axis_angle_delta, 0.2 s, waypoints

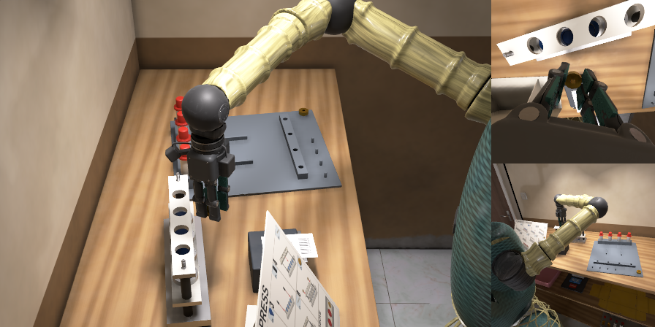R 667 163 210, -1 0 -100, -6 -100 0, 25. Base. Camera 200 1129 1088, 31 -75 -59, -93 -37 -2

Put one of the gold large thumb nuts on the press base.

position: -0.7 5.2 1.0; rotation: 0.03 -0.04 1.00 14.0; gripper: 0.1
base: 0.0 0.0 0.0
